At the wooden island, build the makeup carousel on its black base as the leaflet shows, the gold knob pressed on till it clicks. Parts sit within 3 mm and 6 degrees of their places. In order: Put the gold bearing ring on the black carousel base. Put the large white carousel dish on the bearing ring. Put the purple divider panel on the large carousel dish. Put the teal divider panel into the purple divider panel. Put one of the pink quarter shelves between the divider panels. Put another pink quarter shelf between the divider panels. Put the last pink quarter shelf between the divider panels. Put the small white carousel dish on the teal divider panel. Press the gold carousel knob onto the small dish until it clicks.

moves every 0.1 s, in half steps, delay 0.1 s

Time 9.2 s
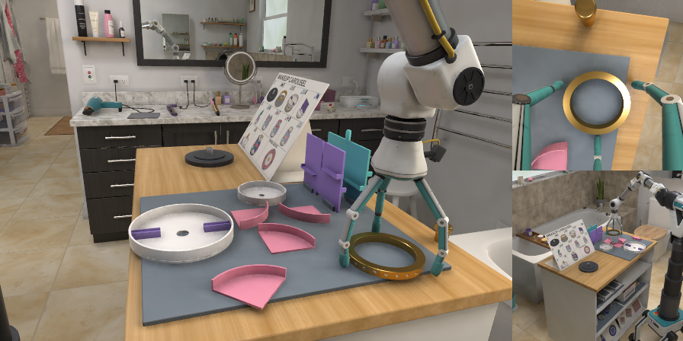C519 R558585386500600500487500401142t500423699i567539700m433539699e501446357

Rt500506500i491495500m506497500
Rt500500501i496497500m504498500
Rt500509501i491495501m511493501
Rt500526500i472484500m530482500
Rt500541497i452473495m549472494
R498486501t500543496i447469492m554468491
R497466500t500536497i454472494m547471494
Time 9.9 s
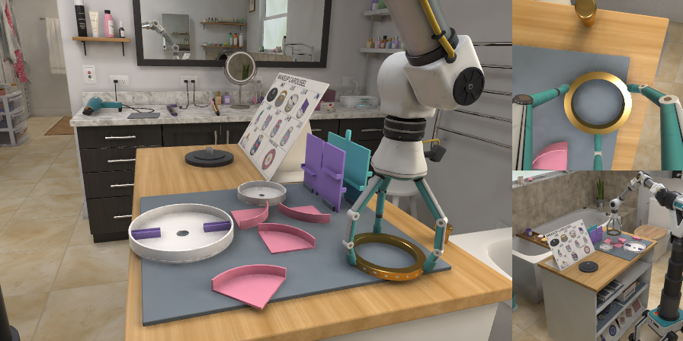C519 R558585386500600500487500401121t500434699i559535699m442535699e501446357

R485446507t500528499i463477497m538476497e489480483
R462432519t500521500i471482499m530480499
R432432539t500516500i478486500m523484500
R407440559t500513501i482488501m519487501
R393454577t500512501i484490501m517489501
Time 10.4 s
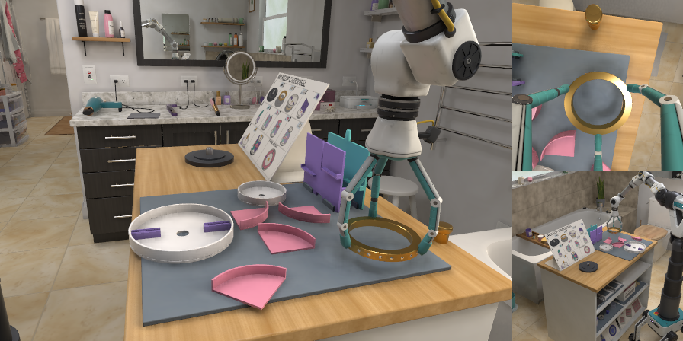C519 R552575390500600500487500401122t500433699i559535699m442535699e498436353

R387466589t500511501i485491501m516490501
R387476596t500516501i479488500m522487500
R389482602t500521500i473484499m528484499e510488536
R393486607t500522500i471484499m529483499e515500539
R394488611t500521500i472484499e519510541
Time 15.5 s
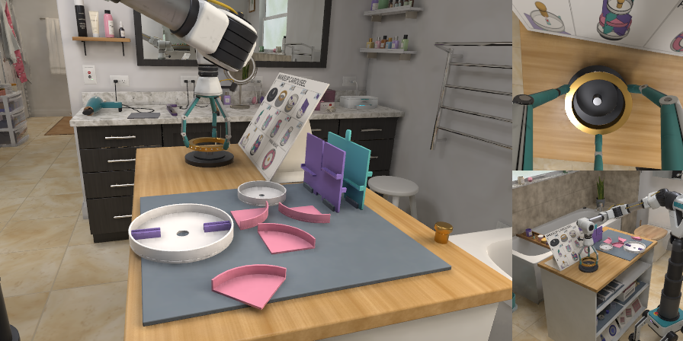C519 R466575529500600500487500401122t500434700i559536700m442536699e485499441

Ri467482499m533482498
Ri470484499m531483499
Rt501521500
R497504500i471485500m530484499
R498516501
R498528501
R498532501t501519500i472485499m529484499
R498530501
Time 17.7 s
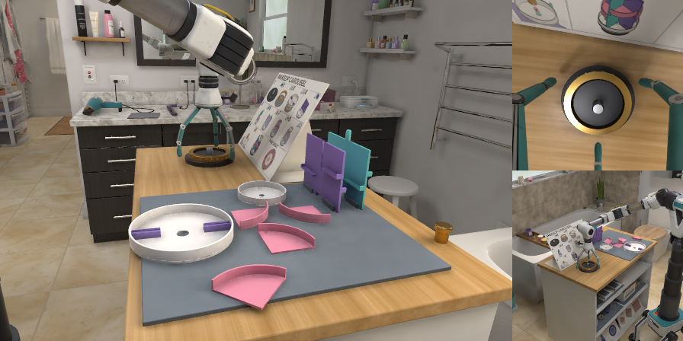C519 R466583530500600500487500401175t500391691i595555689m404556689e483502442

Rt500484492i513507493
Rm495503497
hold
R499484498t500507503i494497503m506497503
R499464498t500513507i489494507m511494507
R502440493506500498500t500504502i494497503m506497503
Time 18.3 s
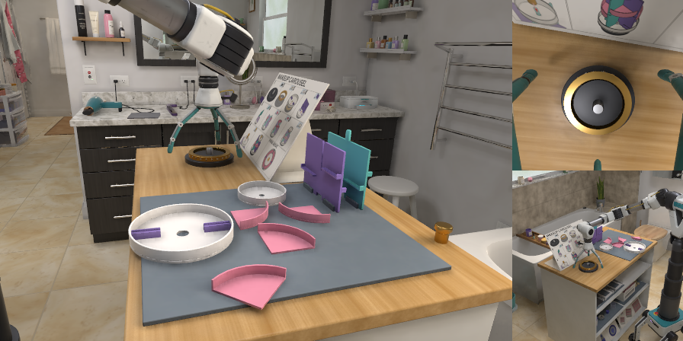C519 R466582530500600500487500401175t500380685i604560684m396560684e483501442

R508422481515502493500t500520507i475486511m525486511
R524418462526504488500t500503502i497498503m503498503
R537420436535506483500t500514506i487492506m513492506
R549428412541508481500t500524507i473484507m528484507
R554434393541510478500t500495498i507504497m493504497
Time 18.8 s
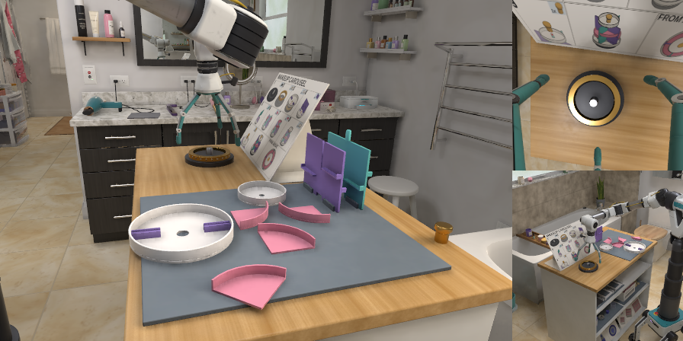C519 R471568525507599514485515402175t500398693i585549694m415549694e495494426

R553444379539510478500
R550452371533510477500
R542460364525508481500
R537468361517510482500
R532474357509510486500
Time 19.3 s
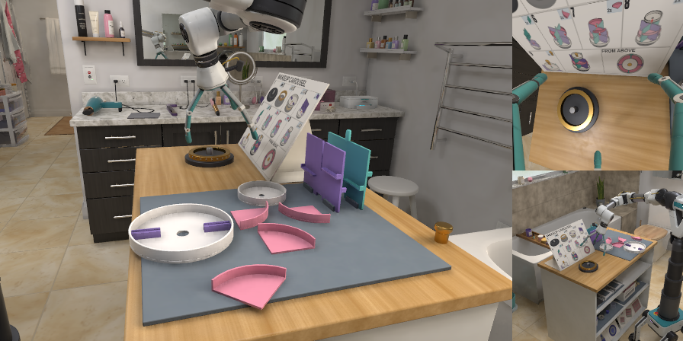C519 R483558502524590537483541410175t500389690i596555690m404556690e507475396

R526480357503510490500
R521486356497512492500
R514490353494512495500
R507496354492512496500
R501500353489512496500
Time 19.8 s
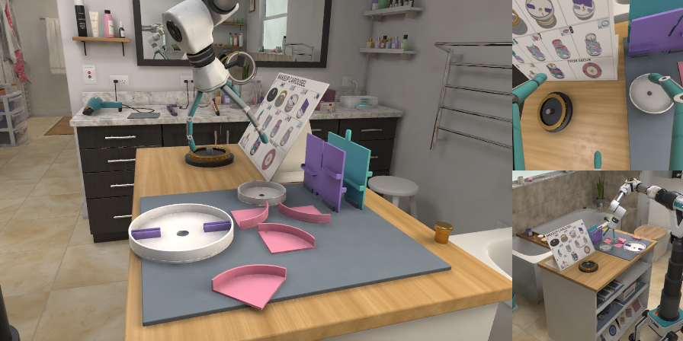C519 R489555473533587536479544412175t500389690i596555690m404556690e507451378

R494504354488512497500
R485506355487512500500
R479510357484512502500
R472512358482514506500
R467516362480514513500
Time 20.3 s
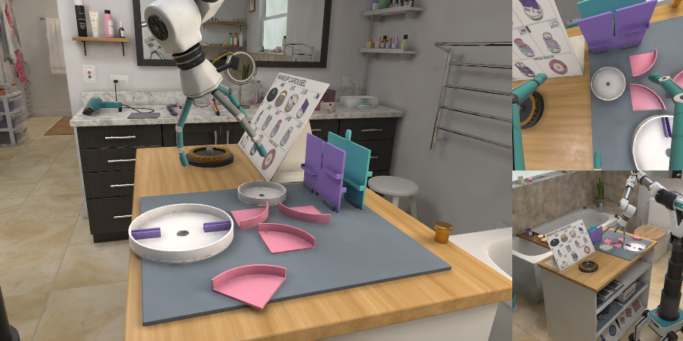C519 R487557444536590526473537411175t500389690i596555690m404556690e503435370

R461520364477512520500e469442453
R453522367475512527500e467452444
R447526372476512534500e468454452
R443534380476512538500
R441542394480510540500
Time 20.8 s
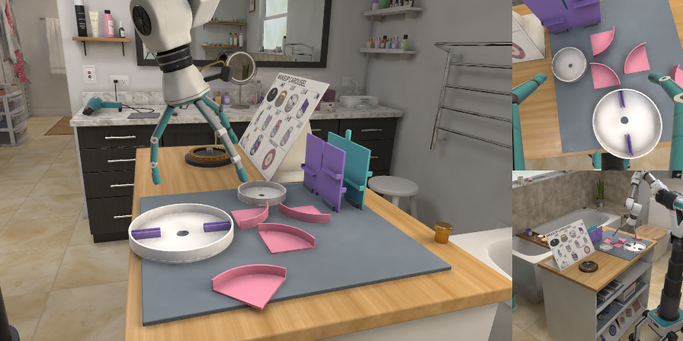C519 R478562417523597509461518410175t500389690i596555690m404556690e497425361

R448546416484508538500
R463546442490506530500
R477538467493504520500
R487524483
R492512493
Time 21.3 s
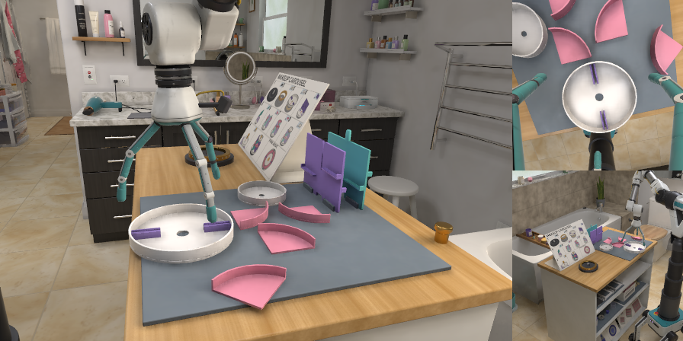C519 R469571403502600500455501411175t500389690i596556690m404556690e497424363

R493504498500500503500
R494500499
hold
hold
hold
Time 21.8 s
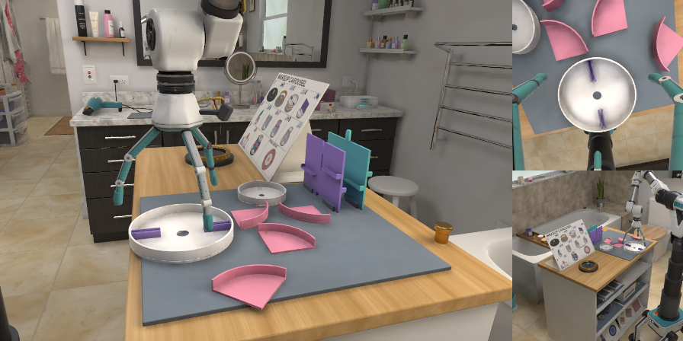C519 R468572402500600500454500411175t500389690i596556690m404556690e497424364

hold
hold
R496500501
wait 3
R497516502
R497534502
R497550502
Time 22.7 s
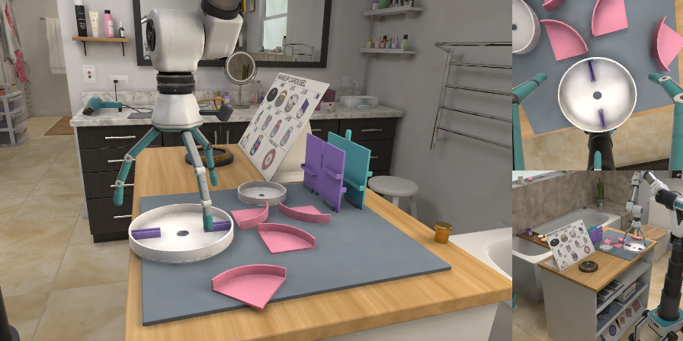C519 R468573402500600500454500411175t500389690i596556690m404556690e499426364

R497556502500502500500
R496552501
R496542501
R497528500
R496514498
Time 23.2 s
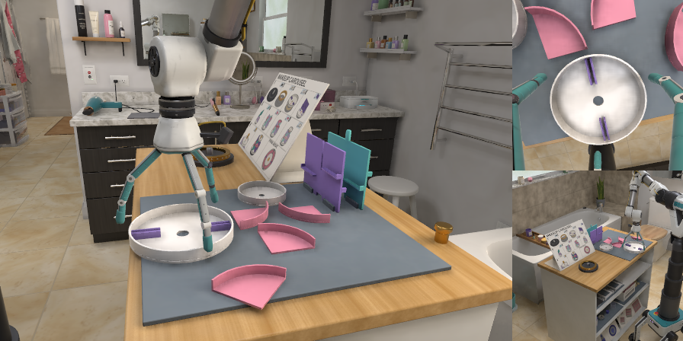C519 R468583403500600500454500411175t500389690i596556690m404556690e503436368

hold
hold
hold
Rt500502502i498499502m502499502
Rt500507506i493496506m507496506
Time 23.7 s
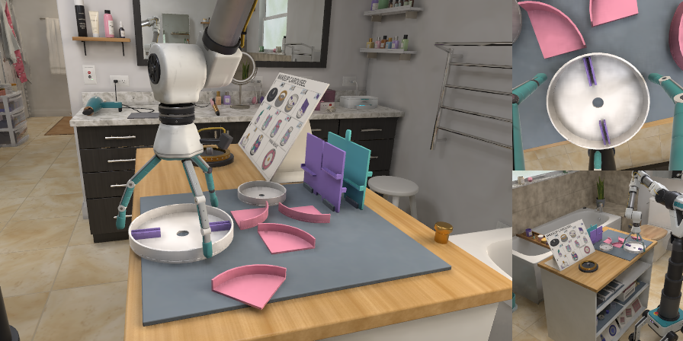C519 R468584402500600500454500411175t500389690i596555690m404556690e503437368

Rt500512508i490494508m510494508
Rt500513507i489494507m511493507
Rt500507502i493496503m508495503
Rt500522506i472484508m526485507
Rt500539508i450470509m548472508
Rt500549508i439464507m559466507
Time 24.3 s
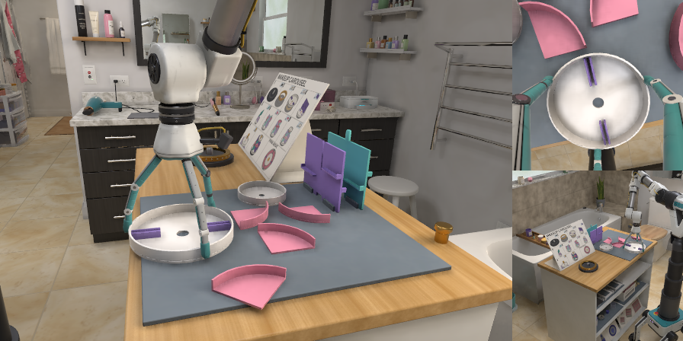C519 R468584403500600500454500411175t500400697i587551697m415550697e503437368

R497496500
R497480500t500546508m559465507
R496460501t500544508i443465508m557467507
R496438511t500540508i447467509m553469508
R494426525500504500500t500538508i450468509m550470508
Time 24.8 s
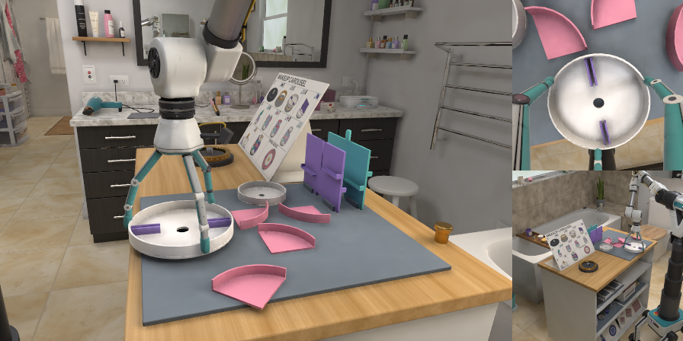C519 R468580403500600500454500411175t500402697i587551697m415550697e501433366

R495428559500506500500t500536508i452469509m548471509
R493438593500508500500i453470509m547472509
R492454622498508501500t500535508i454471509m546473509
R492468634500510500500i455471509
R493478642500510500500t500534507
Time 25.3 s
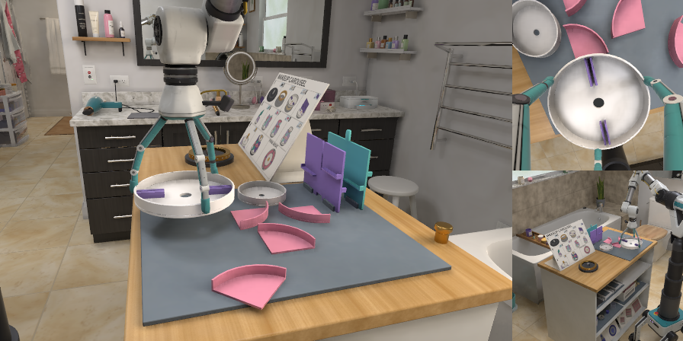C519 R468569420500600499449499414175t500402697i587551696m415550697e502434368

R491484643500510500500i455472509
R491488643501510502500
R491492643503510500500t500534508m544474508
R491494643502510499500t500533508i456473510m543474509
R491496643502510499500t500532508i457474510m542475509
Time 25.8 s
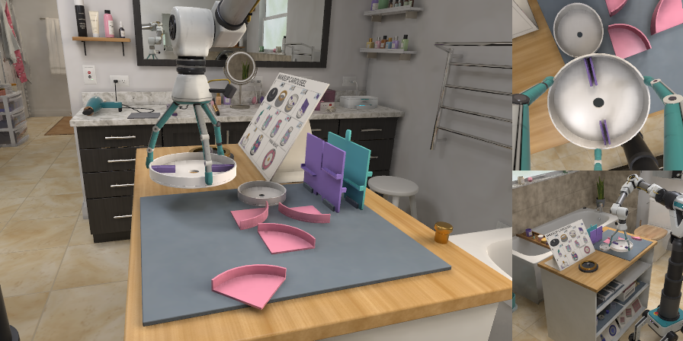C519 R467567449500600499443499418175t500402697i587551696m415550697e508456380

R491496643502510499500
R491496643502510499500
R491496643502510499500t500539508i449469509m551471508
R491496643502510499500t500544508i442465508m558467507e475592605
R493498642502510499500t500546508i440464508m559466507
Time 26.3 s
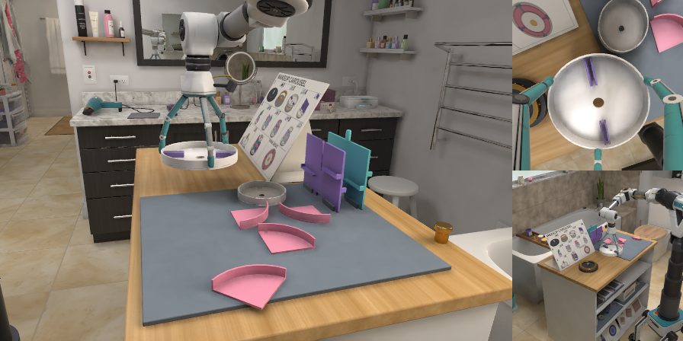C519 R467567478500600499438499422175t500402697i587551696m415550697e506480400

R491498640502510499500t500542508i446467508m555468507
R491498640502510499500t500538508i450469509m551470508
R491498640502510499500t500536508i453471509m548472508
R491498640502510499500t500534508i454472509m546473508
R491500640502510499500t500533508i456473510m544474509
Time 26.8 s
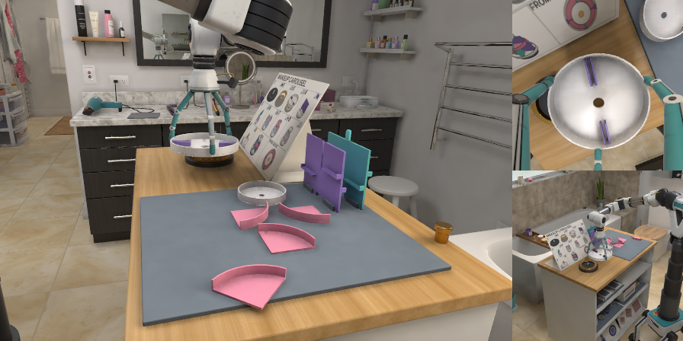C519 R466568506499600499433499426175t500402697i587551696m415550697e497493423

R493506632502510499500
R493514619502510499500i457473509
R494524588
R495528556503506498500i457474509m543475508
R496522528
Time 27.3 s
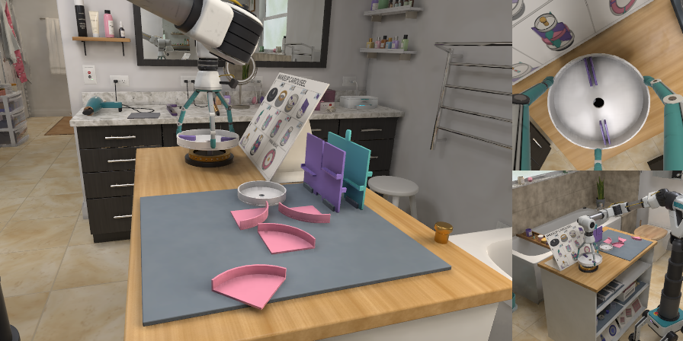C519 R466572528499600499429499430175t500401697i587551696m415550697e486497441

Ri456473509m544474508
R497502502502500499500
R497498500
Rt501534508i455473509m545474509
hold
hold
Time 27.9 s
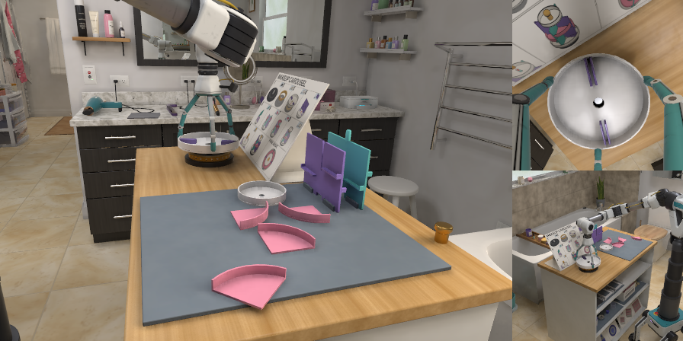C519 R466574530500600500428500431175t500402697i587551696m415550697e485497443

hold
R498494497
Ri456473509
R499494496
Rt501533507m544474508
hold
hold
Rt501532508i457474509m543475509
Rt501531508i458475509
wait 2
R497506500t501543508i444467508m556468507
R497516500502500499500t501545508i441465508m559466507
R499526498t501546508i440464508m560465507
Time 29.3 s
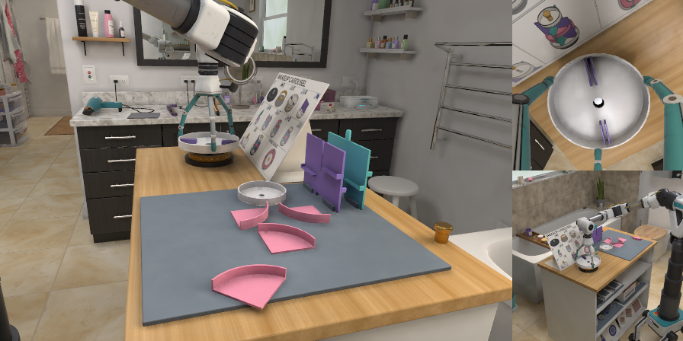C519 R466575530500600500428500431175t500402697i587551696m415550697e485497442

R498526497t501541508i446467508m555468507
R498518497t501538508i451470509m551470508
Rt501535508i454472509m547472508
Rt501533508i456473509m545473509
Rt501532508i457474510m544474509
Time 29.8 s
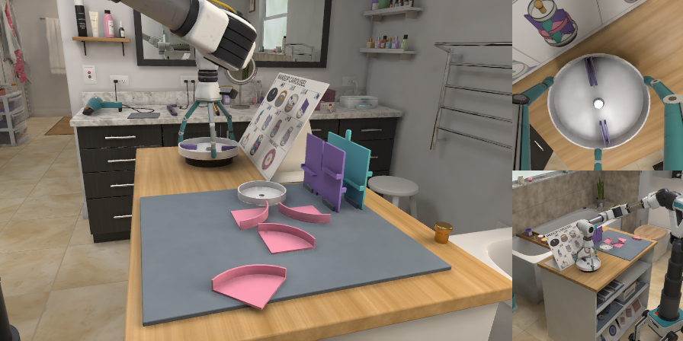C519 R466579530500600500428500431175t500401697i587551696m415550697e484499442

Rt501532508m544475509
Rt501532508i458475509m543475509
Rt501538508i449470509m551471508
Rt501544508i442465508m559466507
Rt501522506i471483508m529483508
Rt500499500i501500500m499500500
Rt500499499i501500499
Rt500498499i501500499m499501499
Rt500499499i501500499m499501499
Rt500498498i502501498m498501498
Rt500497498i503502498m497501498
Ri503502498m497502497
R499498498t500497499m496502498
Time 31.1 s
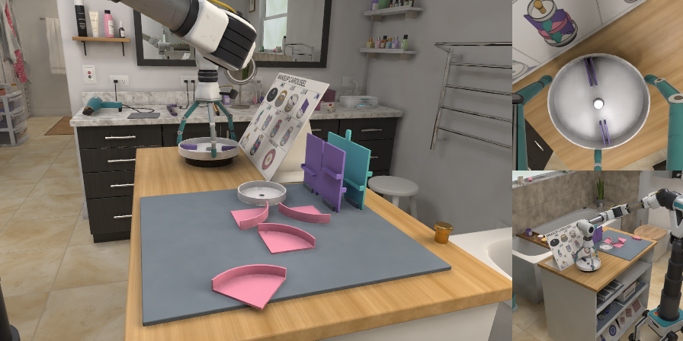C519 R466579530500600500428500431175t500396693i592554693m410553694e484499442

Rt500496499i502501499m496502498
R499486498t500496499
R498464497
R498446497t500499499
R496440498
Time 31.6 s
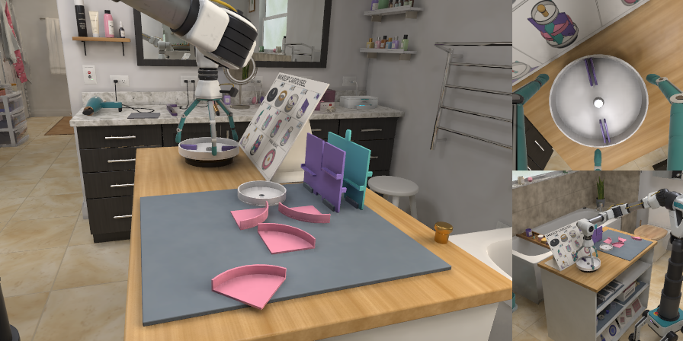C519 R466575530500600500428501431175t500391692i594555692m406555692e485497442

R496448498
R497466500
hold
hold
hold
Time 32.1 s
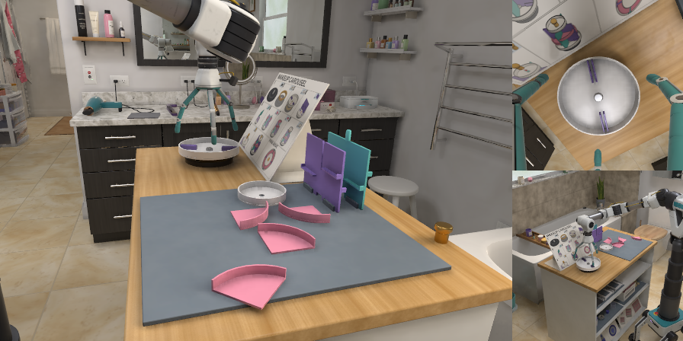C519 R466569530500600500428500431175t500391691i594555692m406555692e486495442

hold
R509486486508502497500t500502502i498498502m502498502
R521476471515506493500t500508505i493496505m507495505
R539460450526508488500t500512507i489494507m510494507
R552448433533512484500t500512505i489494505m510494505
R565438417538514481500t500510503i490494503m510495503
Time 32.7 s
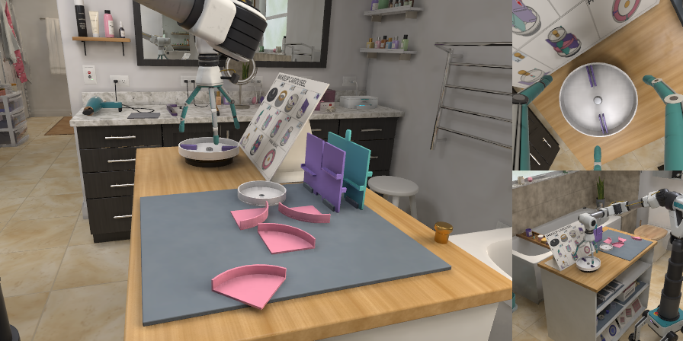C519 R471565526505599509426510433175t500401698i585550698m414550698e494493431

R573436408539516478500t500510501i491495501m509495501
R579434402539516478500t500512500i490494500m511494500
R582436400536516478500t500512500i490494500m510494500
R585438397530516480500t500512500i490494500m510494500
R588444398523518480500t500512500i490494500m510494500
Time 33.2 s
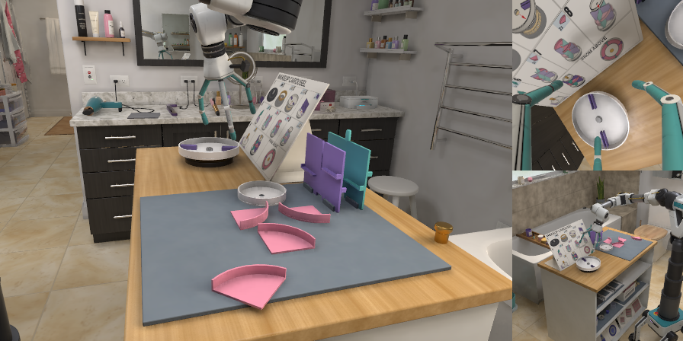C519 R488553509522592533423537448146t500420699i569540700m431540700e507477401

R591446398513518485500t500512500i490494500m510494500
R593450401506518491500t500512500i490494500m510494500
R596452401495520496500t500512500i490494500m510494500
R600454403485520504500t500512500i490494500m510494500
R603458404474522509500t500512500i490494500m510494500
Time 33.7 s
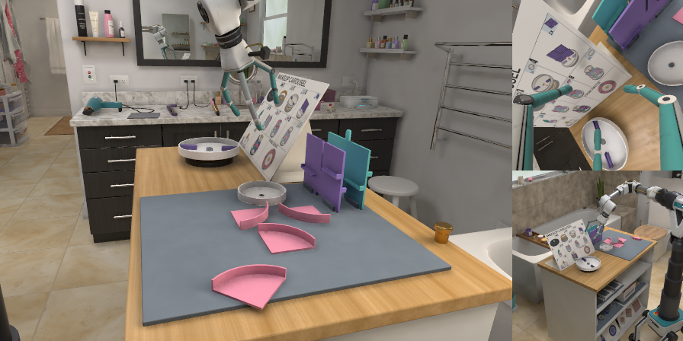C519 R507543490534587535421547461107t500441699i552530700m448530699e508455380

R602462407468522514500t500512500i490494500m510494500
R600468411463520521500t500512500i490494500m510494500
R595474417460520523500t500512500i490494500m510494500
R590482423459518526500t500512500i490494500m510494500
R584492428459518526500t500512500i489494500m510494500
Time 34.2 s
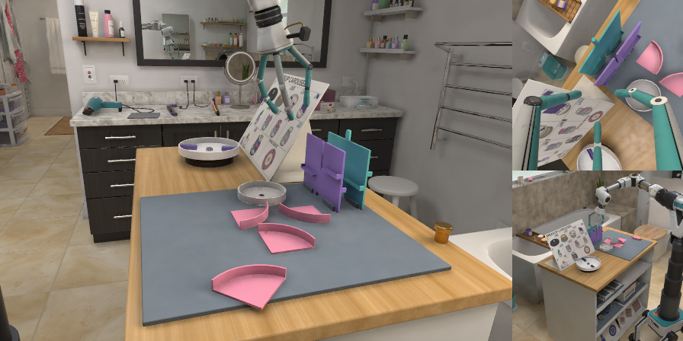C519 R527537470526596510411528464068t500461699i536521700m464521699e507449376

R574506436461516528500t500512500i489494500m511494500
R561520445464516525500t500512500i489494500m511494500
R542532460471512522500t500505500i489494500m511494500
R523534475477510515500t500505500i495497500m504498500
R509524486i496498500m504498500
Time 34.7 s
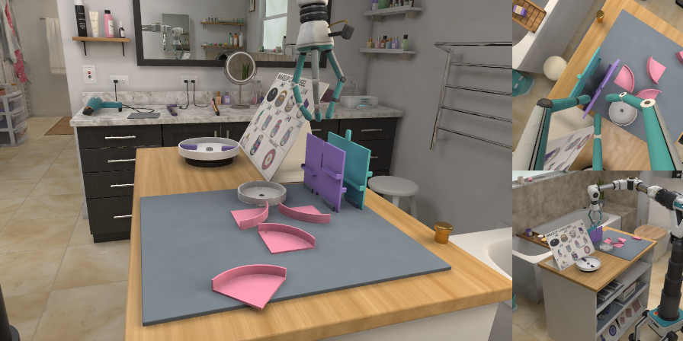C519 R539541457508598485405503470032t500477700i519511700m481511700e508459383

Rt500510498i490494497m510494497
Rt500501500i499499500m502499500
hold
hold
hold
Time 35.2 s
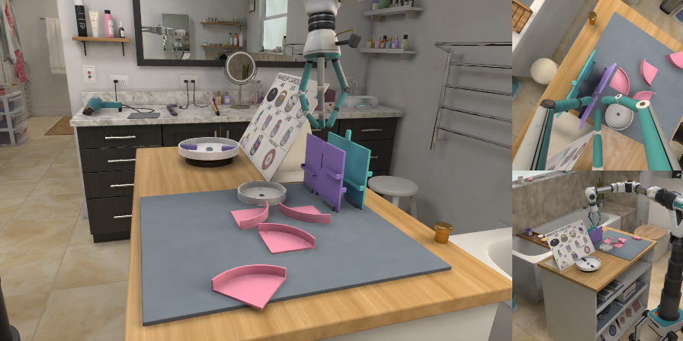C519 R540543456506598480404500472024t500481699i516509699m484509699e509461385

hold
hold
R500516500
R500536503502498499500
R500552503
R498554501
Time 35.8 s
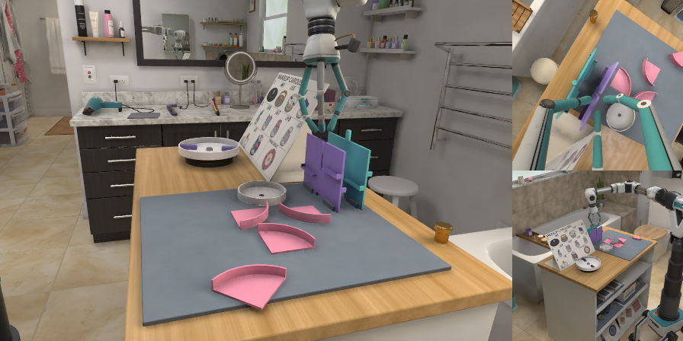C519 R540548457506598480404500471025t500481699i517509699m483510699e509462386

R499552498
R498546497
R498532497
hold
hold
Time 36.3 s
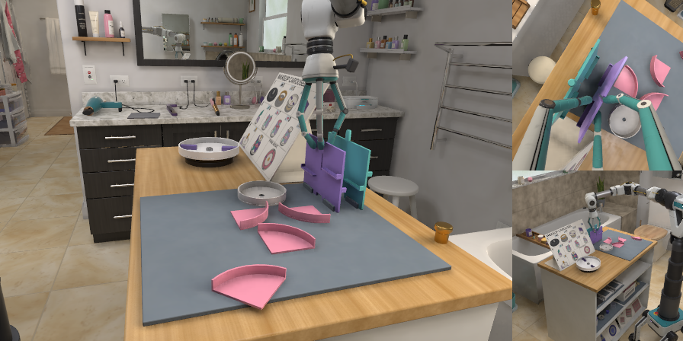C519 R541556457506598480404500471025t500481699i517509699m483510699e508465387

hold
hold
hold
Rt500515499i491495500m509495500
hold
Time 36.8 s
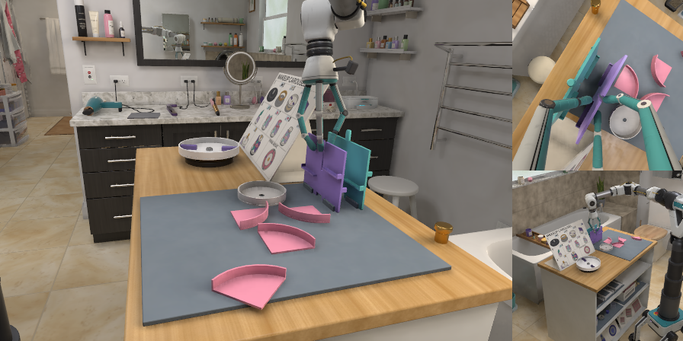C519 R540557457506598480404500471020t500485699i515508700m485509700e509465387

hold
Rt500507499i495496499m505496499
Rt500510498i493494498m507493499
Rt500513496i491491497m509491497
Rt500515495i489489496m510489496
Rt500517493i489487495m511487495
Rt500519491i488486493m512486493
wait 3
R496478498
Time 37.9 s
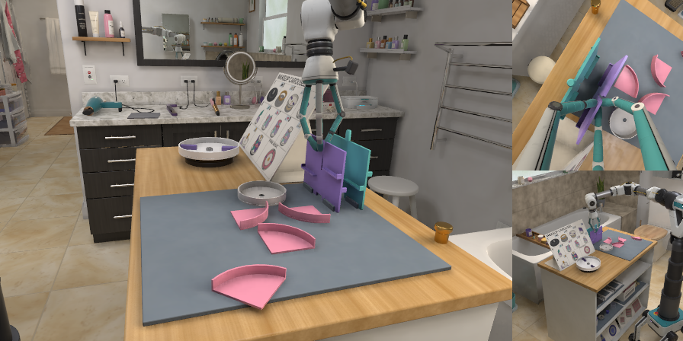C519 R540557457506598480404500471004t500493699i507506700m493506700e509465387

R496462498
R497450500
R496450498
R497462500
hold
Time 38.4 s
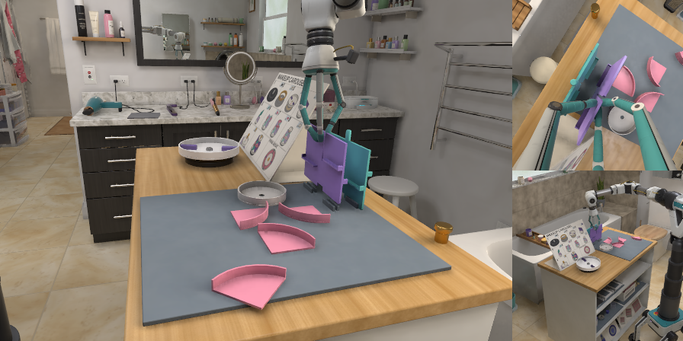C519 R540550457506598481404500471004t500493699i507506700m493506700e509463386

hold
hold
hold
R498474497
R495448496
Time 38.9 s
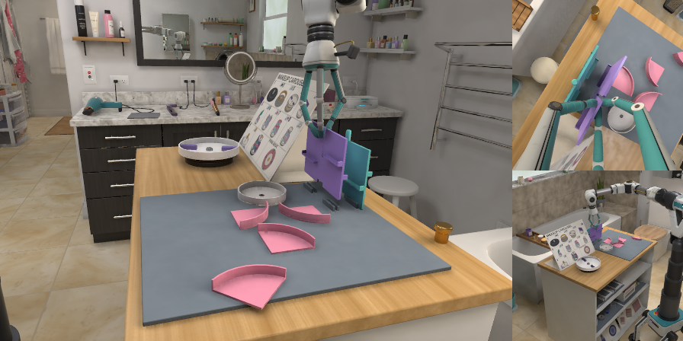C519 R540548457506598481404500471004t500493699i507506700m493506700e509463386

R486416495500496500500
R470400497500490500500
R433412498500480500500
R397436501500470500500
R369464510501462502500
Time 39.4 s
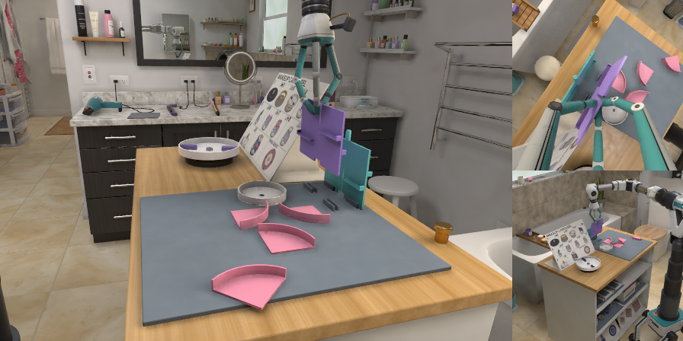C519 R533533457508598482407501462003t500494699i507506700m493506700e508457383

R356480519501460502500
R354490533501458502500
R356494545501458502500
R360496554500458503500
R365496563500458503500e498574580
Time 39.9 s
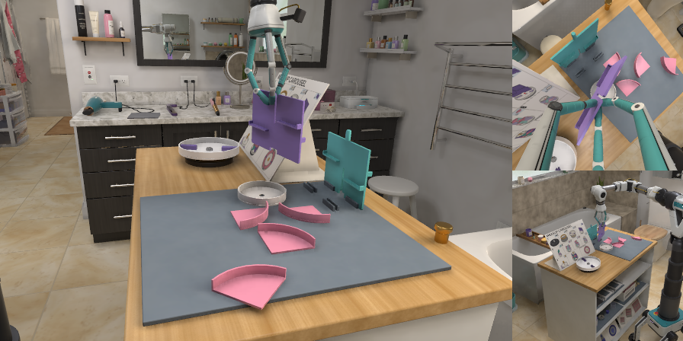C519 R505531465513598485422501438003t500494699i507506700m493506700e509462387

R370496574498458501500e491578600
R375496583500458500500
R382496593499460498500e475564625
R388496601499460498500e470536629
R397496609499458498500e466510630
